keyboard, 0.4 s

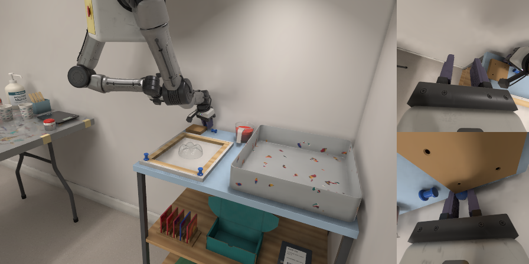R 69 493 1317, 26 93 25, -70 0 71, 21. L -169 365 1305, 22 61 76, 96 0 -27, 36. Base. Camera 518, 1 38 93, 100 -3 0

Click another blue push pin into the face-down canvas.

R> x10
